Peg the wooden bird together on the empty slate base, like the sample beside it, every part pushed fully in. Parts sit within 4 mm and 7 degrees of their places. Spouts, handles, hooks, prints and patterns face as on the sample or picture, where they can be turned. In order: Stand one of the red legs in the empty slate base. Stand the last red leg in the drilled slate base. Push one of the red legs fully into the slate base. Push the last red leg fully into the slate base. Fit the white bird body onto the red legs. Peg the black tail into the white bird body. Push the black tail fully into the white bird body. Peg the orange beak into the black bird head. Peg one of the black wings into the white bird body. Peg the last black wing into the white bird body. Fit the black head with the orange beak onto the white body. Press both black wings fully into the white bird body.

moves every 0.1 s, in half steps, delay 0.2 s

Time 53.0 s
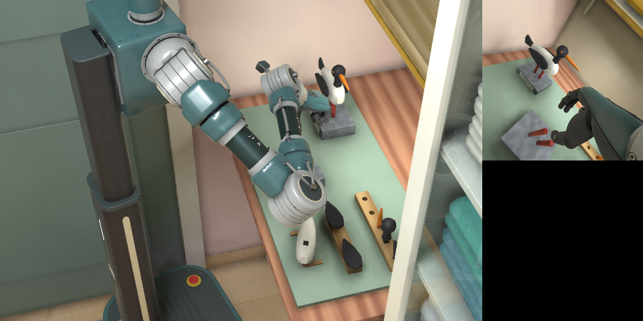C544 R536829622500600500584500554044t515517625i524576625m506576625r490540566l478539559e523795526

R496518501
R498514501
R499512503
R499516503
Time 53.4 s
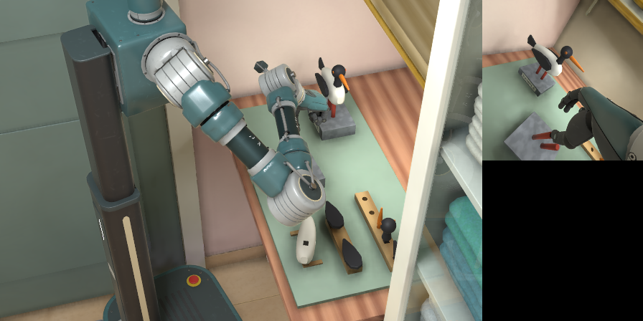C544 R536831624500600500584500554044t515517625i524576625m506576625r490540566l478539559e522798529

R499522503
R498528501
R498530501
R497532499
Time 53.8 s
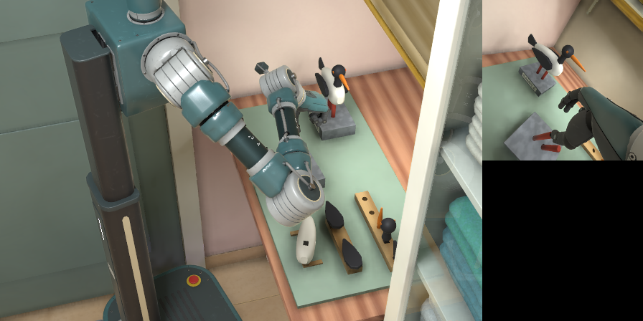C544 R536833625499600500584500554044t515517624i524576625m506576625r490540566l478539559e522798529

R497532499
R497532497
R497530497
R499534496t500501500e492500490
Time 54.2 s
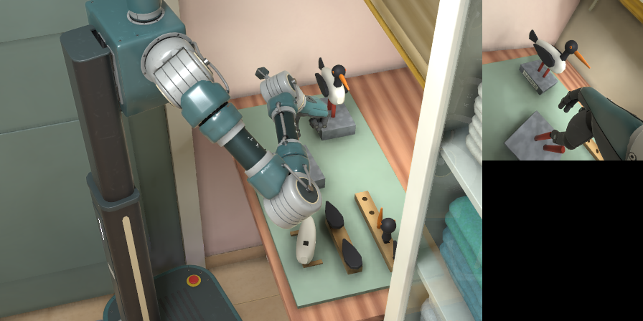C544 R536837625499600501584500554045t515517624i524576625m506576625r490540566l478539559e521799529

R499536496e492500490
hold
hold
Rt500500502
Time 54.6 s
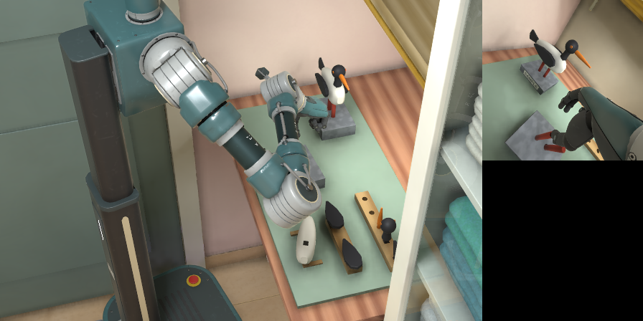C544 R536837625498600501584501554044t515517623i524576625m506576625r490540566l478539559e521799528

hold
R499530498
R499512498
R499490498
R500472500t499500501
R499458503
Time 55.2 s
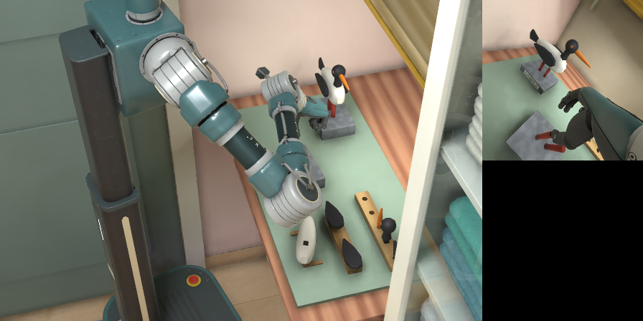C544 R536837624498600500584502554043t515518624i524576625m506576625r490540566l478539559e521799529

R494468502t500500499
hold
hold
hold
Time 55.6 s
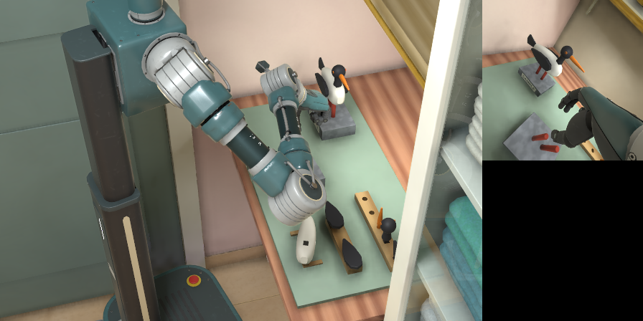C544 R536831624499600500584500554043t515518625i524576625m506576625r490540566l478539559e523798529

R498500501
R498502501
Re499488496
Re495480493
Re491474493
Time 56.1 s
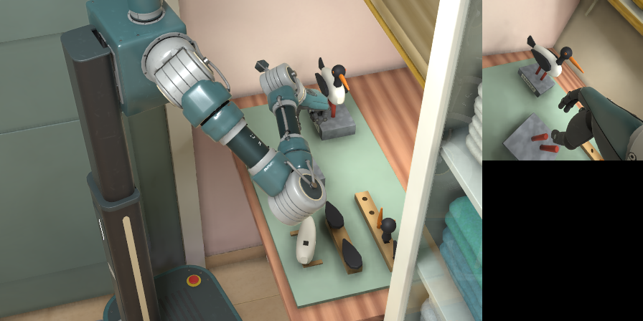C544 R536831624500600500584500554044t515517624i524576625m506576625r490540566l478539559e523798529

Re487472494
Re487470494
R496500501e489472493
Re490476495
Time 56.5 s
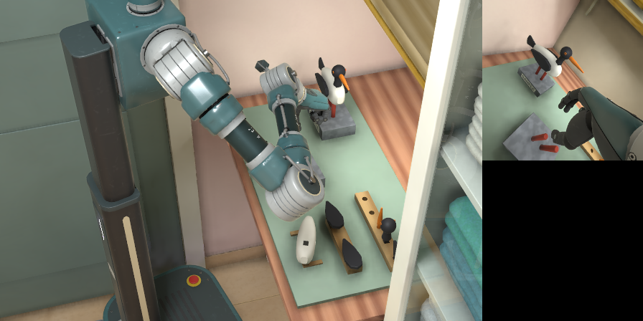C544 R536831624500600500584500554044t515517624i524576625m506576625r490540566l478539559e521793528

R496498501
Re497490497
hold
hold
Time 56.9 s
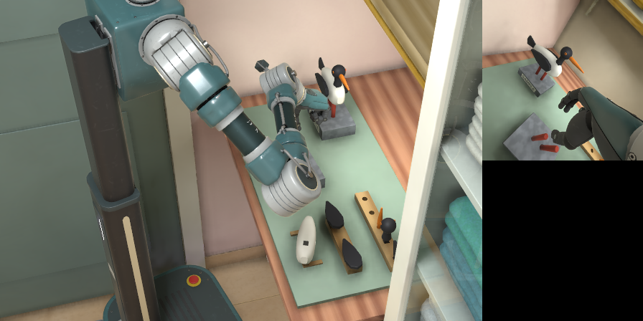C544 R536831624500600500584500554044t515517624i524576625m506576625r490540566l478539559e519789528

R498500501
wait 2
R495506474496508499500t500495500i500505500m500505500
R494512443493518498500t500490500i500510500m500510500
R492518413490526497500
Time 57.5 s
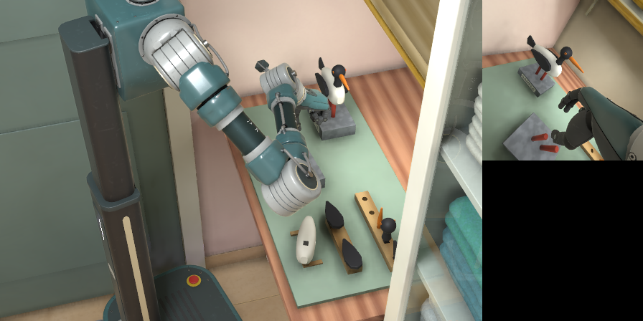C544 R536831624500600500584500554044t515517624i524576625m506576625r490540566l478539559e519788528

R493522403489530498500
R492526399487532498500
R492524399487532498500
R492524399488532496500e479454446
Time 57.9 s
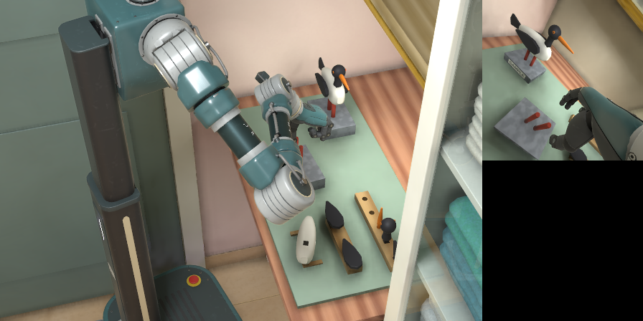C544 R535834609501600494592502540063t515508624i524586625m506586625r490540566l478539559e515785518

R492524399488532496500
R493524398487532498500
R493524398487532498500
R493524398487532498500
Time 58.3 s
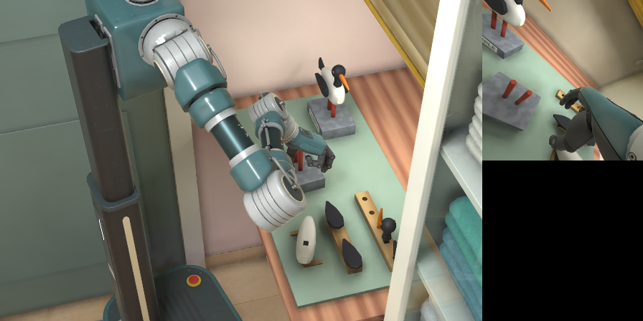C544 R534839588501599486598502518063t515508624i524586625m506586625r490540566l478539559e510777508

R492524401487532498500
R494518417489528498500
R494514436493520498500
R496510459495512498500
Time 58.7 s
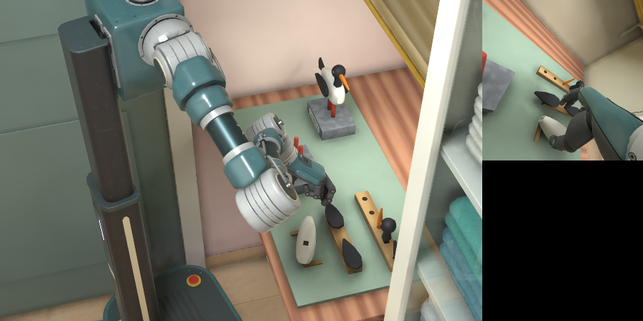C544 R533844567498598478600502496063t515508624i524586625m506586625r490540566l478539559e507768500

R496506476496508499500
R497502491
hold
R498500501
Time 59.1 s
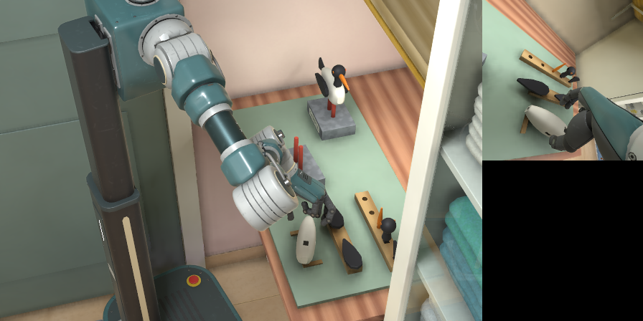C544 R532847556496597475599500485063t515508624i524586625m506586625r490540566l478539559e506764498

R498500501
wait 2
R497508499
R499518496
R497534492
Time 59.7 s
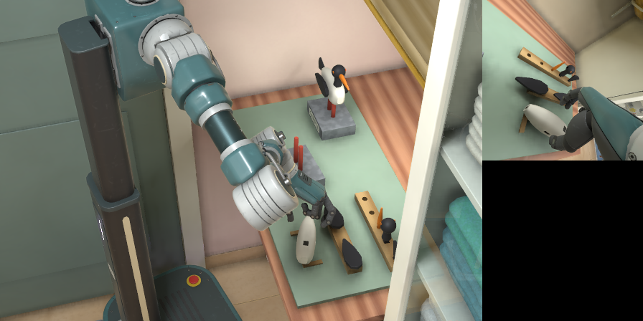C544 R533847556496597474599500485063t515508624i524586625m506586625r490540566l478539559e506763498

R499546490
R495554487
R495552487
R497542491
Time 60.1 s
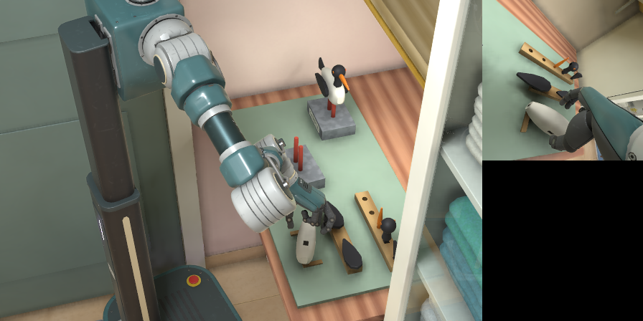C544 R533853554496597474599500485063t515508624i524586625m506586625r490540566l478539559e505766498

R498528494
hold
hold
R498500501
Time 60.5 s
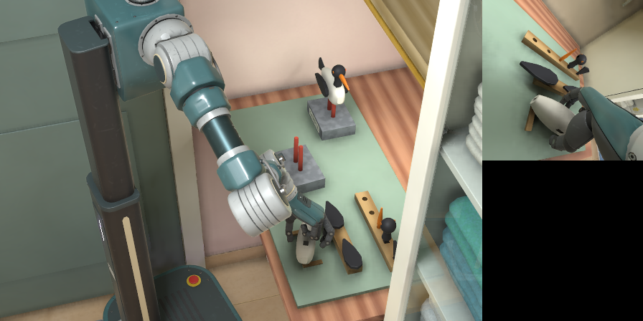C544 R532862552496597474599500485063t515508624i524586625m506586625r490540566l478539559e503770499

Rt500507500i500495500m500495500
hold
R498498501t500506500i500495500m500495500
Rt500504500i500495500m500495500
Rt500504500i500495500m500495500
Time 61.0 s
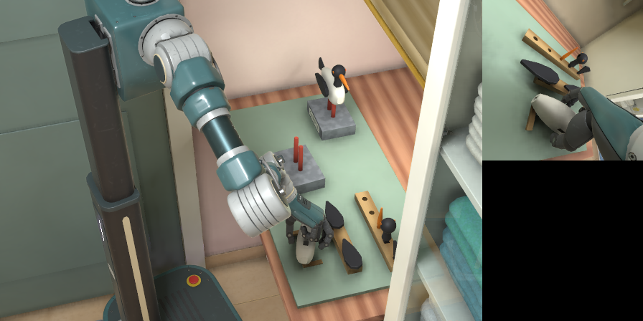C544 R532862552496597474599500485055t515513624i524582625m506582625r490540566l478539559e503770499

Ri500495500m500495500
Rt500504500i500495500m500495500
Ri500495500m500495500
Rt500499500i500498500m500501500
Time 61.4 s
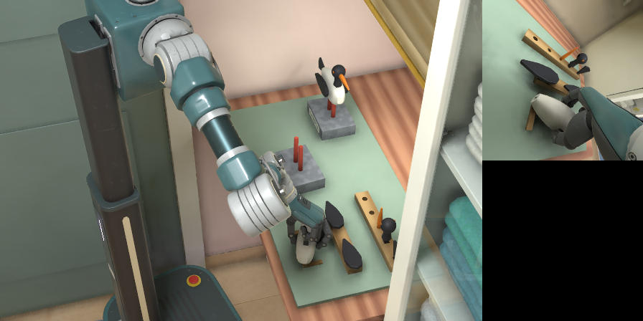C544 R532862552496597474599500485044t515517624i524576625m506576625r490540566l478539559e503770499

Rt500506499i500498499m500498499
Rt501514498i499496499m500495498r500500497l501500497
Rt501519497i499493499m500492498
Rt501517497i499492499m500492498r500500497
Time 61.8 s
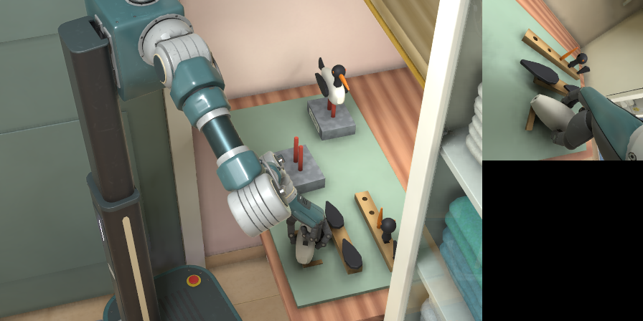C544 R532862552496597474599500485043t515517624i524574625m506575625r490540566l478539559e503770499

Rt501517497i499490499m500490498r500500497l501500498
Rl501500498
Rr500500497l500500498
hold
R498494501i499492498r500501497l500500498
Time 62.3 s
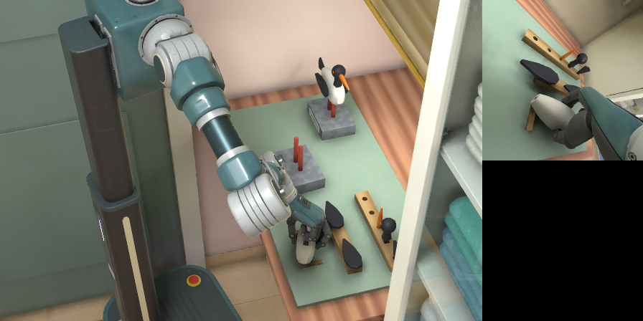C544 R532862552496597474599500485040t515519624i523573626m506574625r490540561l479540555e503770499

R499470503
R498442507
R496424529501494497500r500501498l500501498e520462495
R492422554502490499500e517486505
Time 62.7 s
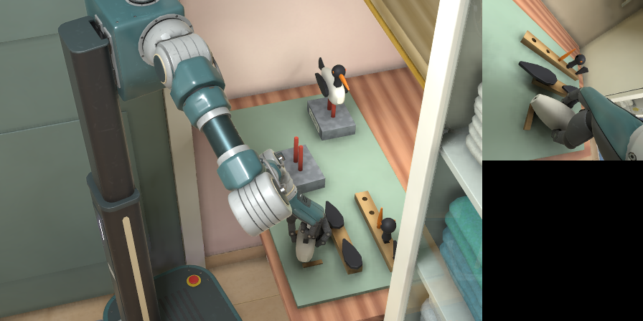C544 R532859552496597474599500485040t515519624i523573625m506574625r490541558l479540553e503768499

R488434581502486499500e512522517
R487450594502484499500r500502499l500501499
R488458602502482499500
R488458602502482499500
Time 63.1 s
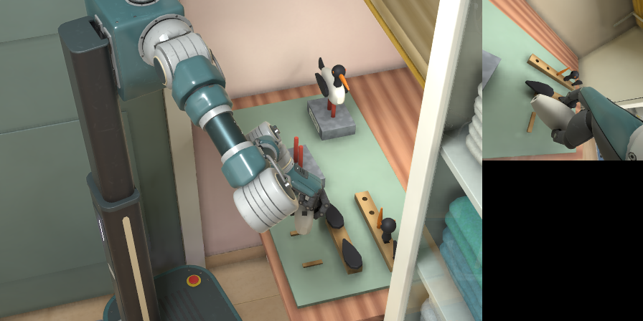C544 R531845564498597475600500492040t515519624i523573625m506574625r490542556l478541551e506766499

R488458602502482499500
R487460600502480499500
R488460602502480499500
R490462601504480499500e527552582
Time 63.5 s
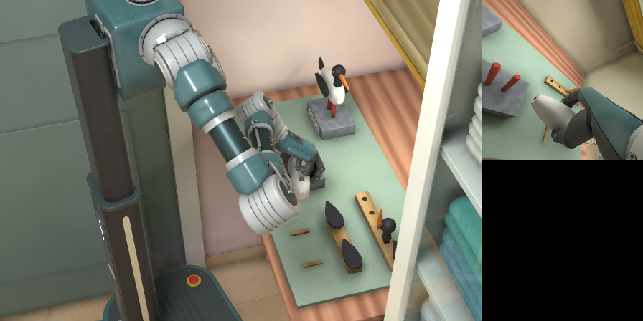C544 R529837584501597476600500504040t515519624i523573625m506574625r490543556l478541551e508782510

R497464603504480499500e531542587
R501470599504478501500e530532583
R506482587504480501500e522524568
R505494566502484499500e517514549
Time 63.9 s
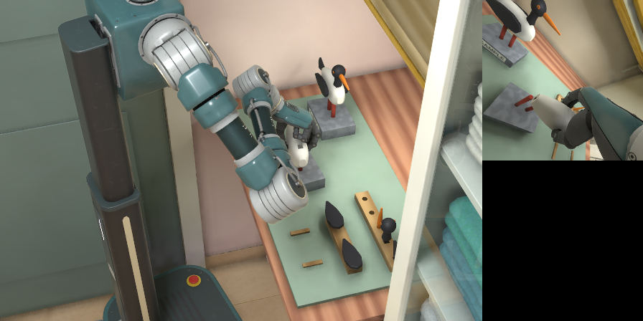C544 R528829605505598479598499518040t515519624i523573625m506574625r490543556l478541551e513794527

R503504539502490499500
R500508519
R498508505
R497504503
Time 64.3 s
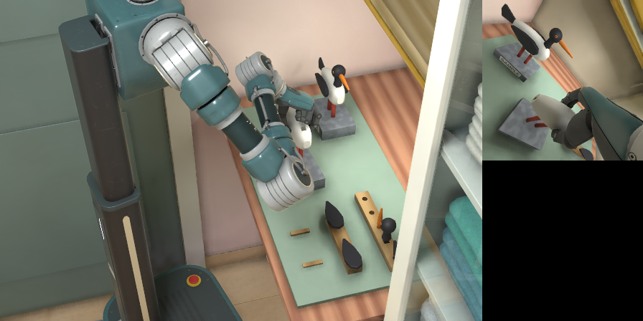C544 R530829617507598481596499528040t515519624i523573625m506574625r490543556l478541550e517797539

hold
hold
hold
hold
hold
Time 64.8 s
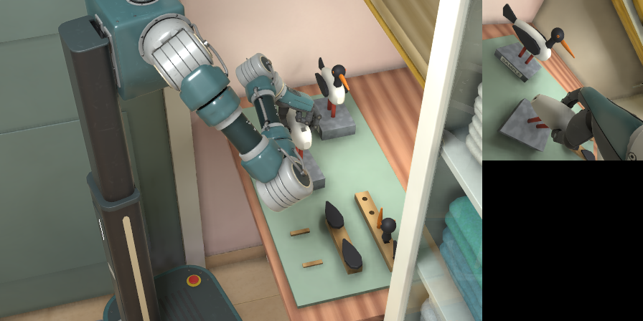C544 R530830617507598481596499528040t515519624i523573625m506574625r490543556l478541550e516798539

R499502498
R499508498501502497500
R499510498
R497510499
R498512501
R496516501
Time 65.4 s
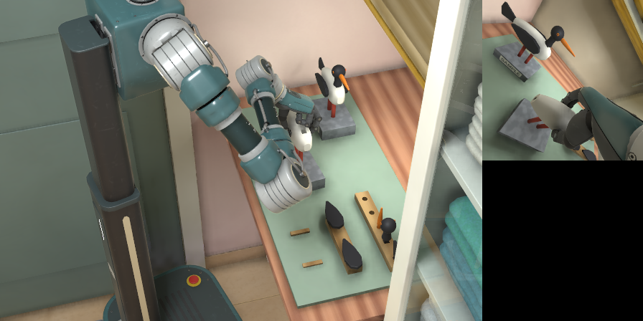C544 R530831617507598481596498527040t515519624i523573625m506574625r490543556l478541551e516798538

R496516501500498500500
R498522501
R497524499498498501500
R497526499
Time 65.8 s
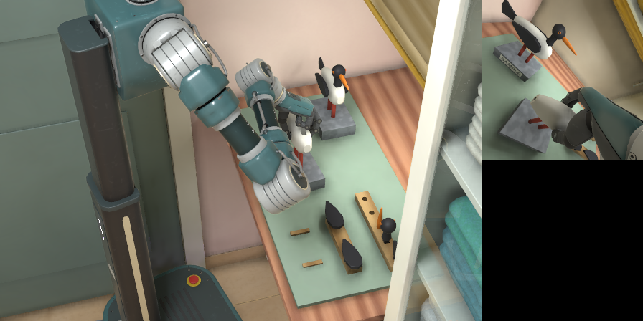C544 R530833617508598482596497528040t515519624i523573625m506574625r490543556l478541550e515798538

R496522499499498503500
R496520499499498503500
R496520499
hold
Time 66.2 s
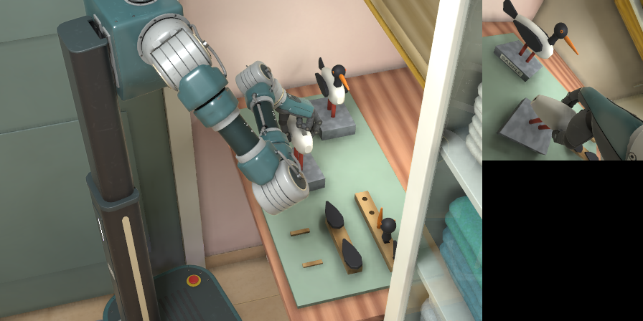C544 R530835617509598482596497529039t514518624i523572625m506573625r490543556l478541551e515798537

hold
R496524499
R496530499501500502500
R496538499
R496542495503500501500
R497546497
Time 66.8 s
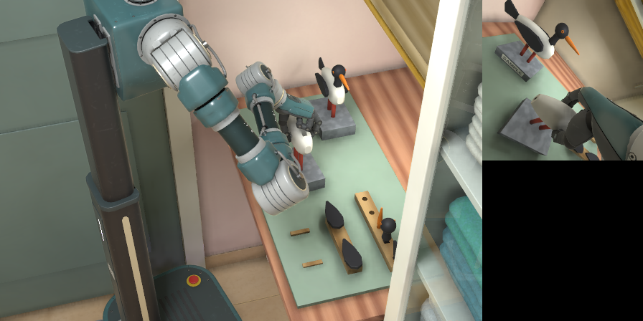C544 R530835617509598482596497529039t515518624i523572625m507573625r490543556l478541550e515798537

R497548497503500503500
R497550497
R494554496
hold
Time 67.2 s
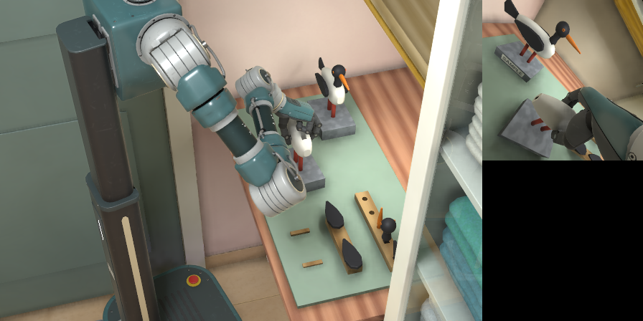C544 R531837618510598485596495529039t515517624i523571625m506571625r490544555l478541550e513798536

hold
hold
R493542498499498504500
R493542498497494503500
R493542498495492504500
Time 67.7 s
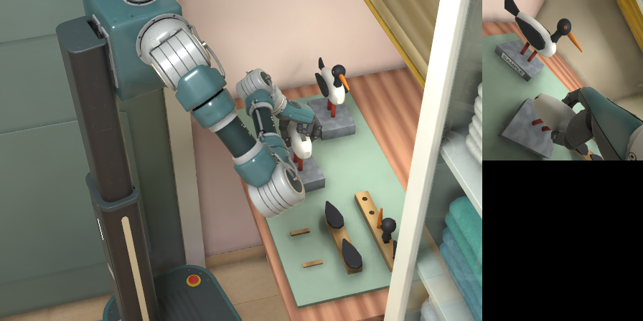C544 R531839617510598484596495529039t515516624i523570625m506571624r490544555l478541550e513799536

R492542496495492504500
R492542496495494504500
R492542496497496503500e497498491
hold
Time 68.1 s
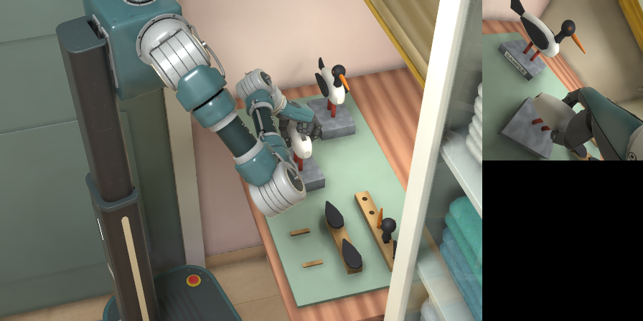C544 R531839618511598482594495533039t516516624i523570625m506571624r490544554l478541550e514799536

hold
hold
R494542494499496504500
R493544492
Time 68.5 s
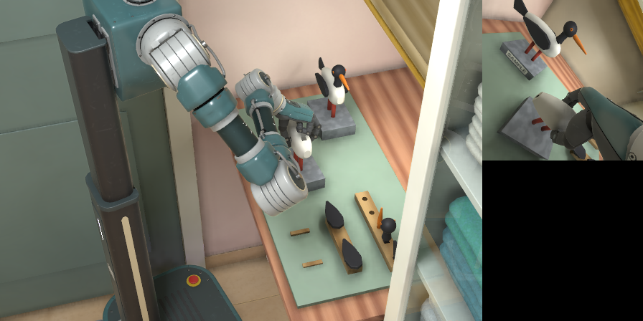C544 R531840618512597481594495534039t516516624i523570625m506571624r491544554l478541550e515798536

R493544492498496505500
R492544490498496505500
hold
hold
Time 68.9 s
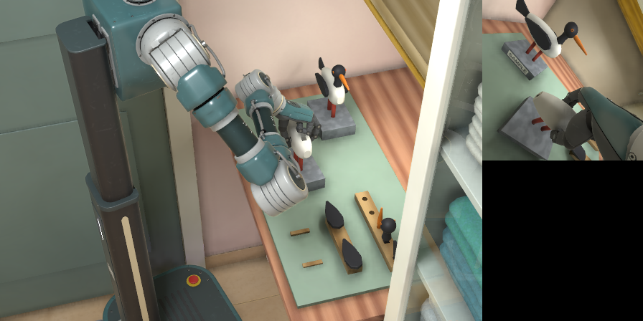C544 R531840618513597481593495536039t517516624i523570625m506571624r491544554l478541550e515798536

hold
R493518492
R493496492t499515498i500496499m500496499
R496492495t500504500i500498500m500498500r500500501
Rt500498500i500499500m500499500r500500499
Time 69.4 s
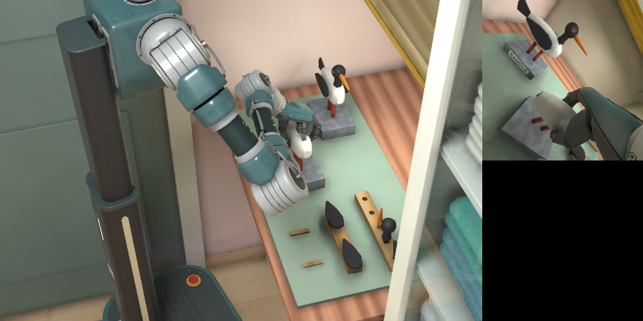C544 R530839617512597480593496537039t517517624i523571625m506571625r490544555l478541550e515797535

Rt500498500i499500500m500500499
Rt499498500i500501500m500501500
Rt500497500i500502500m500501500
Rt499495500i500506500m500506500r500499502l500499501
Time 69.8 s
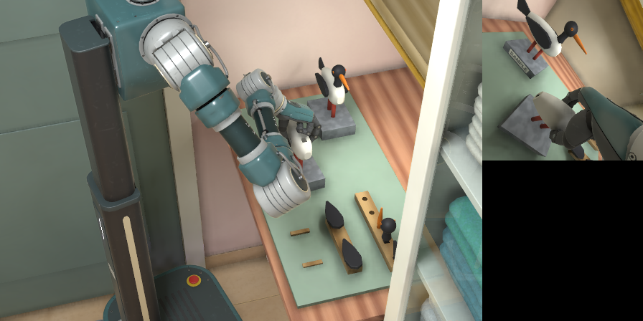C544 R530839616511597480593497537043t518515625i523573625m506573625r491543555l478541550e515797534

Rt499497500i500508500m500509500r500499504l500499503
Rt498499500i500506500m500507500r500498507l501498506
Rm500503500r499499505
hold
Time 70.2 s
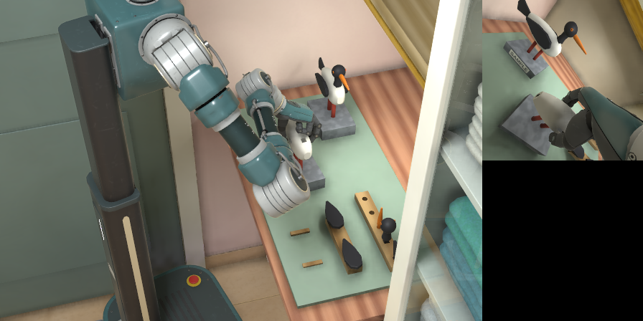C544 R530838616511598481593497537053t517511625i523579625m507579625r491542557l478540552e515797534

Rr500500502l500500502
Ri501500500r500500502
Rr500500502l500500502
Rr500500502
Rl501500502
R495484504
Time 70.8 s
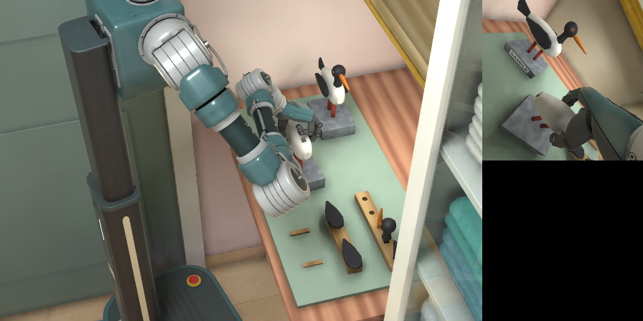C544 R530838616511598481593497537055t515511625i524582625m507582625r490541564l478539558e515797534

R493456509r500499501
R502432506497500499500t500505499i500494500m500495500r500499501e523488517
R519426489493500498500t500510499i500489500m500489500e532476508
R541436466488502496500t500512500i500488500m500488500e533464486
R559454445483504495500t500511500i500490500m500489500e526454465
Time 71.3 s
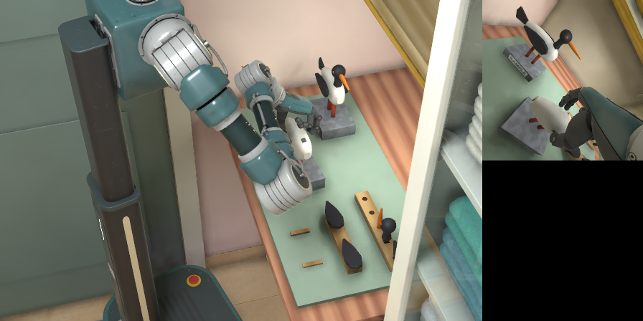C544 R530831617511597480593497537053t515513625i524580625m507581625r490541566l479539560e517796537

R567472432481504494500t500508500i500495500m500495500e519448451
R567486427479504495500t500503500i500497500m500496500e512448445
R566498423478504493500t500499500i500499500m500499500e503450444
R563508422478504493500t500503499i499497499m500497499r500500499l500500499e497450444
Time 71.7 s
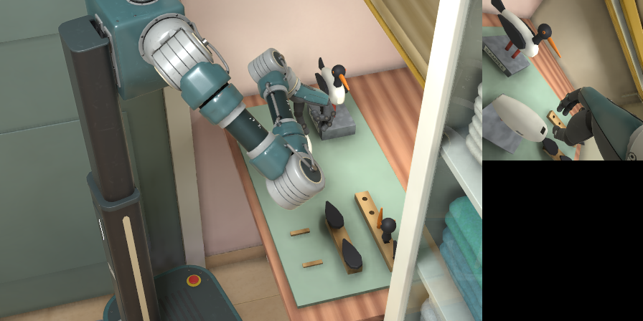C544 R541821607513595470593498536026t515526624i524567625m507567625r490540566l479539560e522788531

R558518420478504493500t500501500i500499500m500499500r500500501l500500499
R555524417478504493500t500504500i500499500m500498500r499500500
R553530417476504494500t500509498i499496499m500496499r500500498l500500498
R551534418476504494500t499500500i500501500m500501500r500500501l500500501
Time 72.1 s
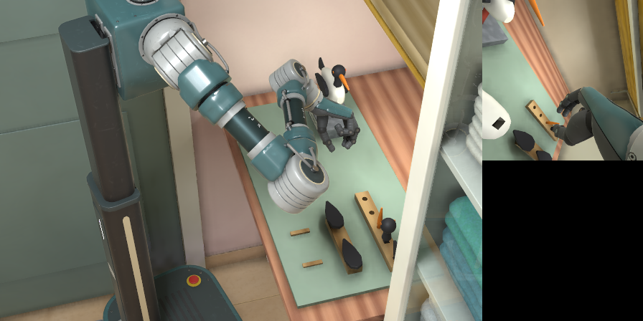C544 R554822591516588456594500533021t515528624i524564625m507565625r490540566l479539559e522778521

R550538419478504493500r500500501
R547538417478504493500t500495501
R547540417478504493500
R545542418478504493500
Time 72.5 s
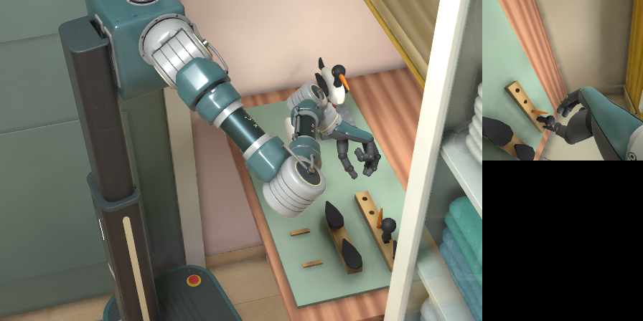C544 R566828573518580442595501530019t515530624i524565625m507565625r490540566l479539560e520773513

R547542417478504493500e495486487
R547542417478504493500
R543536425481504494500
R532530440485502495500
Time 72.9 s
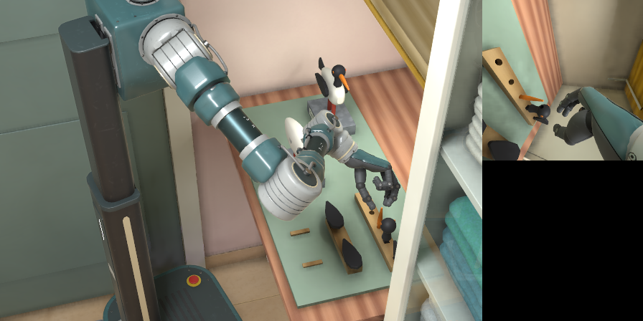C544 R576836555519569430596501527022t515528624i524565625m507565625r490540566l478539560e518770510

R521522458490500495500
R512514474493500498500
R506506487
R501500496497500499500
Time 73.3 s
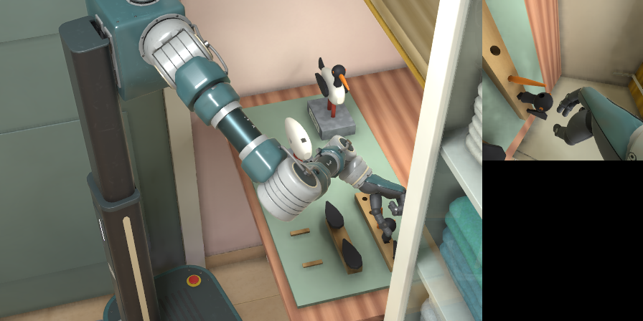C544 R583842542520560423597501525022t515528624i524565625m507565625r490540566l478539560e517770509

R499498498499500498500
hold
R498498501
hold
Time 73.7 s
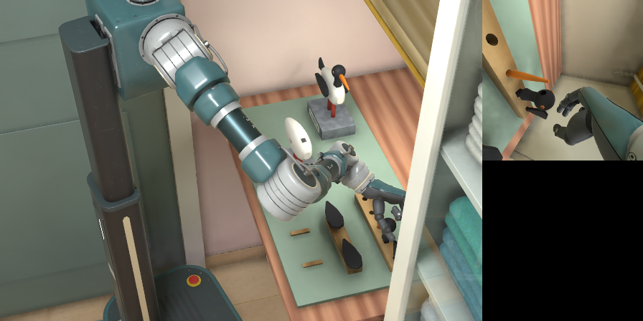C544 R584843540520558421597501525022t515528624i524565625m507565625r490540566l478539560e517770509

hold
R496510501
R496522501500502500500
R496540501
R496550501
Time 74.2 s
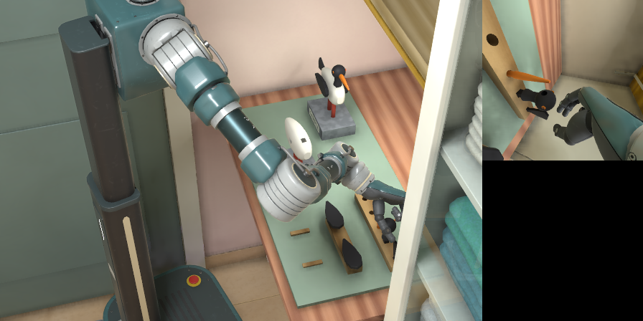C544 R584845540520559422597501525022t515528624i524565625m507565625r490540566l478539560e517771510

R496548501
R496534501
hold
R496504501
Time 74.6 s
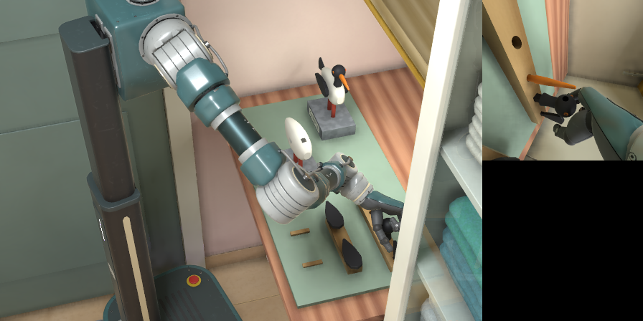C544 R584854540519559421597501524022t515528624i524565625m507565625r490540566l478539560e517776513

hold
Rt500504500i500496500m500496500
hold
Rt500504500i500496500m500495500
Rt500503500i500496500m500495500
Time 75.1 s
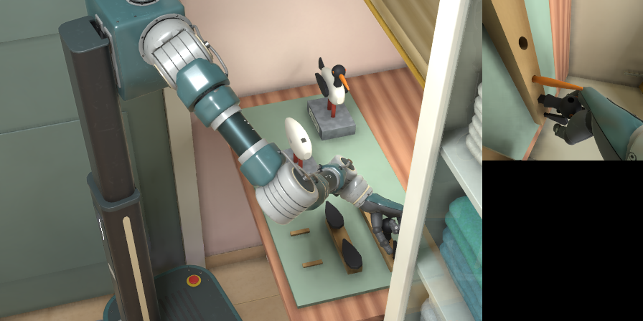C544 R584855540519559421597501524018t515530624i524563625m507563625r490540566l478539560e516777514

Rt500503500i500496500m500495500
Rt500503500i500495500m500495500
Rt500503500i500495500m500495500
Rt500504500i500495500m500495500
